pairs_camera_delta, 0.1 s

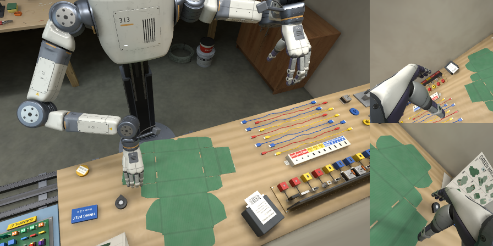R -199 200 927, -19 51 84, 27 85 -46, 96, tips 15 -12 123, 21 106 124, 4 106 125, -13 107 122, -28 104 102. L 307 -173 717, -7 58 81, -35 -77 52, 96, tips 15 12 123, 21 -106 124, 4 -106 125, -13 -107 122, -28 -104 102. Base. Camera 1002, 7 -58 -81

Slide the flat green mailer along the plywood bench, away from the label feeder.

R: position x=-19 y=-11 z=+21 rotation rx=+4.2 ry=+2.2 rz=+6.2 thumb thumb_x=+0 thumb_y=+0 thumb_z=+0 ring ring_x=+0 ring_y=+0 ring_z=+0 | L: position x=+0 y=+0 z=+0 | base forward=+0 left=+0 turn_left=+0.0
